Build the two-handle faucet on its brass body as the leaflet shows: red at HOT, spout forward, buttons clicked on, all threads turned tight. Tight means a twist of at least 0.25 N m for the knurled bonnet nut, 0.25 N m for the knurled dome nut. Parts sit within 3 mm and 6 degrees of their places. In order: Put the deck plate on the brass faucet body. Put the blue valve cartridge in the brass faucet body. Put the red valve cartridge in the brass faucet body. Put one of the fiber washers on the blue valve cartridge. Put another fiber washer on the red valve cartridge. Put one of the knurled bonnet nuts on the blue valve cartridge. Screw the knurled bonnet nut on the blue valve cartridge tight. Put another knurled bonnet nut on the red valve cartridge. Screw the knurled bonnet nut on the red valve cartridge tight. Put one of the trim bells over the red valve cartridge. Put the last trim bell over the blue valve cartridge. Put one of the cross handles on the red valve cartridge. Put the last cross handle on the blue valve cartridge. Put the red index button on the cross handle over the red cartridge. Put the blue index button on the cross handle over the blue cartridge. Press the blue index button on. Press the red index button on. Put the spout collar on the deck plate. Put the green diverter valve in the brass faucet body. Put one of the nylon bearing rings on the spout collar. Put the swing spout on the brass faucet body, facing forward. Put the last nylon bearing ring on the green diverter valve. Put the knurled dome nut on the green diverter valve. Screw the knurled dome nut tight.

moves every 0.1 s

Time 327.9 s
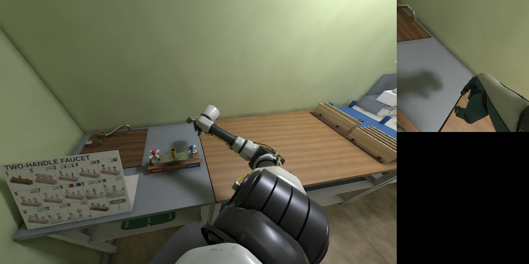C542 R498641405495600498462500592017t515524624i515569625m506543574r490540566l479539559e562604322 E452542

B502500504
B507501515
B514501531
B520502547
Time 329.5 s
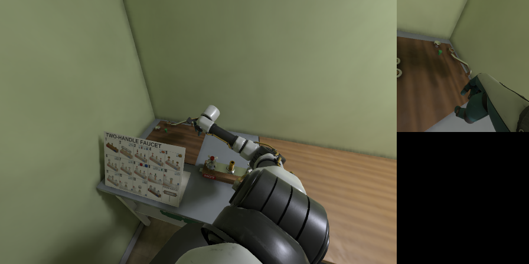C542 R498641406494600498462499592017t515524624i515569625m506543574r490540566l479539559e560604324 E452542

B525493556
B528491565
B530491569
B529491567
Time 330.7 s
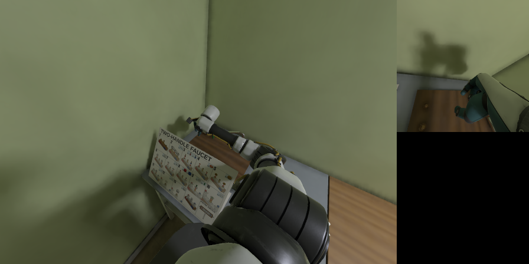C542 R498641405495600498462500592017t515524624i515569625m506543574r490540566l479539559e562603322 E452542

hold
hold
hold
hold
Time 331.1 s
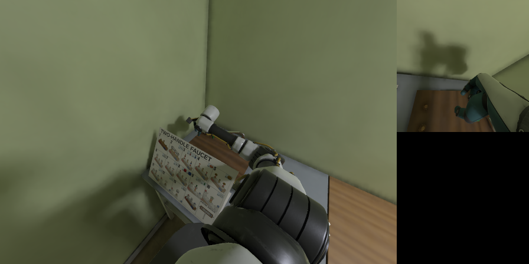C542 R498642405495600498462500593017t515524624i515569625m506543574r490540566l479539559e562604322 E452542

hold
R509495504
R520495511501502499500
R533502519501503498500
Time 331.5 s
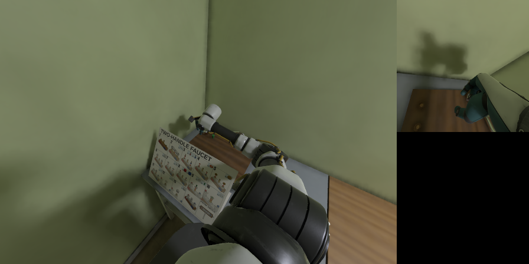C542 R503640408496600498463500593017t515524624i515569625m506543574r490540566l479539559e565600323 E452542

R544510524501503498500
R548516526501503498500
R543518524501503497500
R530518517501503498500
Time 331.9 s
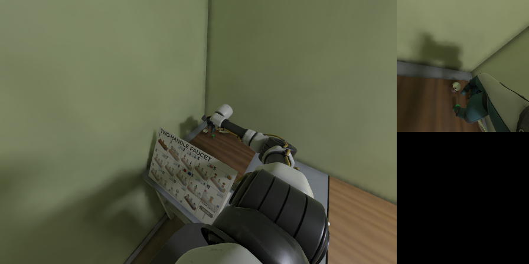C542 R522647419499600499467500595017t515524624i515569625m506543574r490540566l479539559e568594324 E452542

R515515508501502499500
R505508502
R501501500
hold
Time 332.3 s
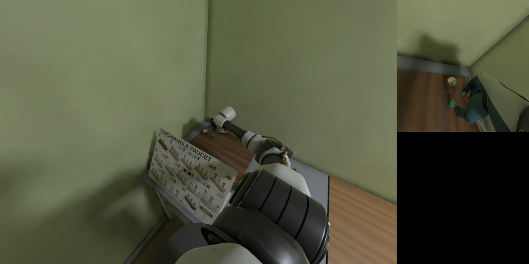C542 R527652422500600500469500595017t515524624i515569625m506543574r490540566l479539559e567597324 E452542

hold
hold
R499506498
R499515498
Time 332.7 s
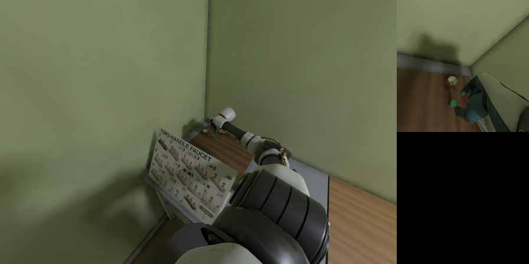C542 R527655421500600500469500595017t515524624i515569625m506543574r490540566l479539559e566598324 E452542

R500519498
R499518498
R500515498
R500510499t500505500i500495500
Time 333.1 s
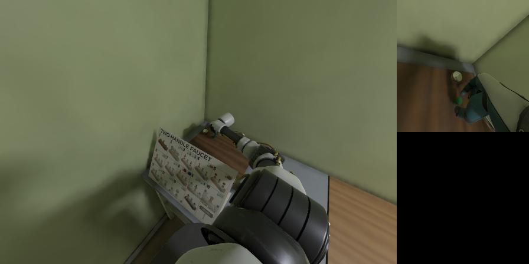C542 R527662421500600500469500595016t515525624i515569625m506543574r490540566l479539559e562603322 E452542

R499504499
Rt500505500i500495500
Rt500504500i500495500
Rt500504500i500495500
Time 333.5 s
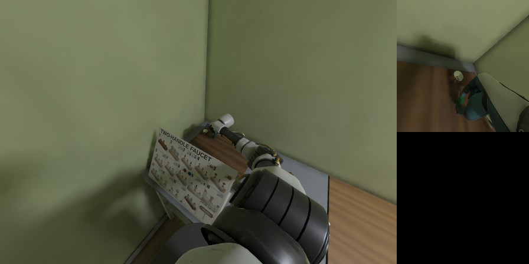C542 R527663421500600500469500595008t515530624i515563626m506543574r490540566l479539559e560604322 E452542

Rt500502500i500498500
Rt501504499i501495499m500500499r500500499
Rt501509497i502491497m500500497r500500497l500500498
R500497498t501512496i502488496l501500497
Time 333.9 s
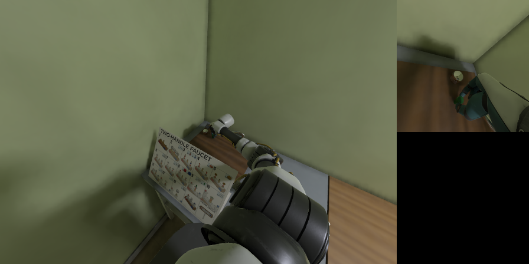C542 R527663421500600500469500595005t515532624i516561625m506543573r490540565l479539558e561604322 E452542

R499491498500499499500m500500497r500500497
R496482497500497499500t501513496i502488496m500500497r500500497l501501497
R487474493500490500500m500500497
R478471488500482501500m500500497r500500497l500500498
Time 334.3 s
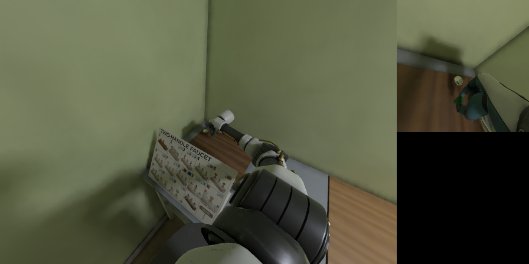C542 R523656420500600500459500591005t515532624i516561625m506544569r491540561l479540555e564600323 E452542

R472471485500476500500m500500497r500500497l500500498
R468472483500473500500
R466474483499472500500t501512497m500500497r500501497l500501498
R467477484499473500500
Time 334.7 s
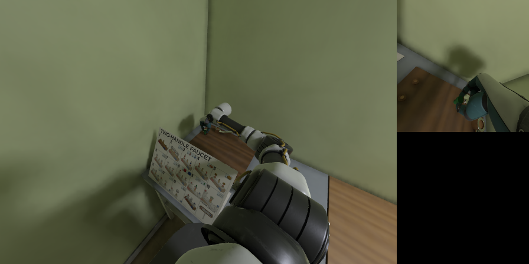C542 R511646414501600500430500572005t515532624i517561625m506544566r491540558l479540553e566594326 E452542

R469482485500474501500m500500497l500501498
R473487486500478501500m500501498r499501499
R481493489500484500500
R488499493500490500500
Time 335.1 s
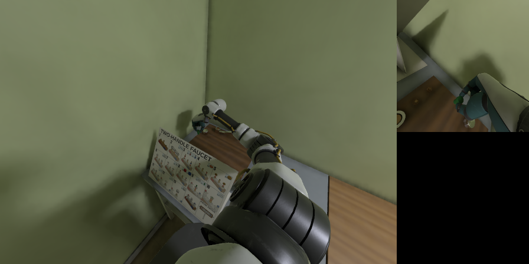C542 R499641408500600501410500543005t515532624i516561625m506545563r490542557l478541551e560596329 E452542

R494501496499495500500t502512496m500501499r500501499l500501500
hold
R500498499
hold
B500500499
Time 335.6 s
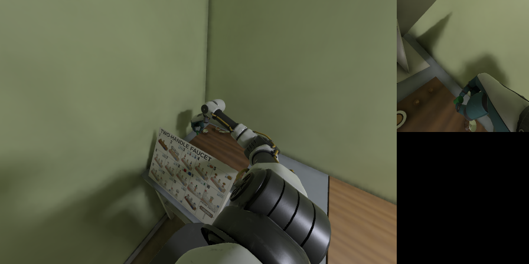C542 R498641408500600500409500541006t516532624i516561625m506545562r490542556l478542551e558597329 E452542

B496502491
B489505476
B481508459
B475510446
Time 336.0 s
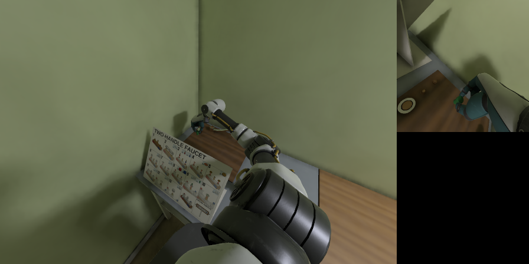C543 R499642406501600499409501541006t516532624i516561625m506545562r490542556l478542551e560597327 E452542

B471512437
B470514433
B470514434
B473512441
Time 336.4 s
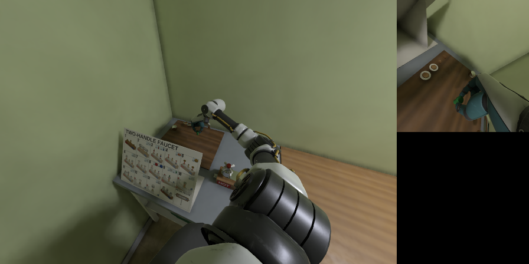C542 R498641407500600500409500541006t516532624i516561625m506545562r490542556l478542551e557597329 E452542

B479509452
B486507467
B493503483
B496501491
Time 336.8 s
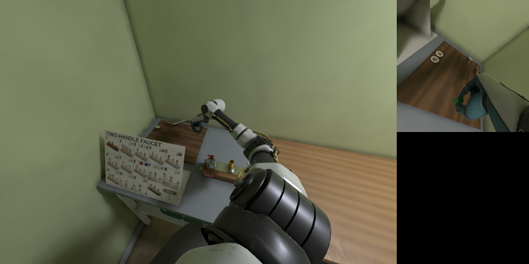C542 R498641409500600500409500541006t516532624i516561625m506545562r490542556l478542551e556597331 E452542

B491500482
B483500466
R504495495501500500500 B476501451
R506494493 B470501440
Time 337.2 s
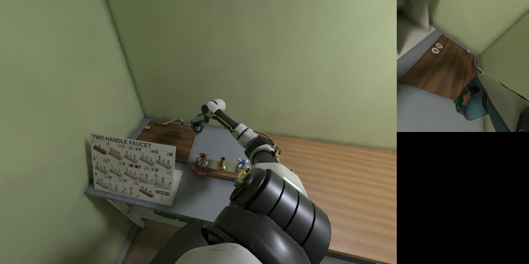C543 R500642407501600499409501541006t516532624i516561625m506545562r490542556l478542551e561596327 E452542

B467502434
B467502434
B470502438
B475501448
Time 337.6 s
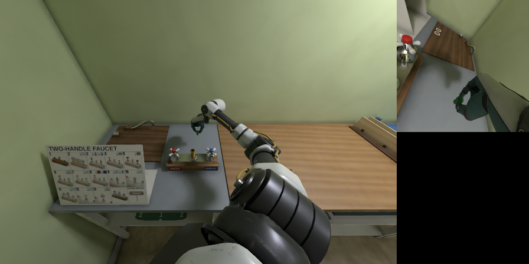C542 R498641408500600500409500541006t516532624i516561625m506545562r490542556l478542551e557597330 E452542

B481501460
B488501475
hold
hold
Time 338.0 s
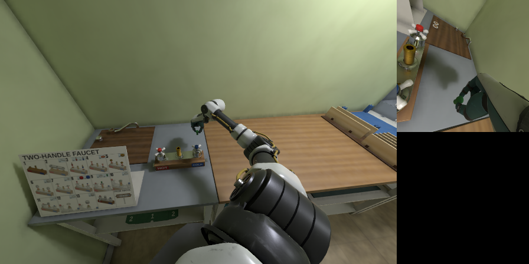C542 R498641408500600500409500541006t516532624i516561625m506545562r490542556l478542551e556597330 E452542

hold
hold
hold
hold
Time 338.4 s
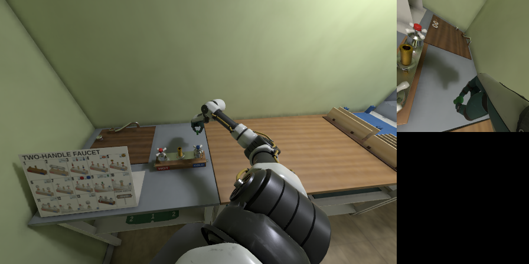C542 R499641408500600500409500541006t516532624i516561625m506545562r490542556l478542551e559597328 E452542

hold
Rt503512497r500501500
hold
hold
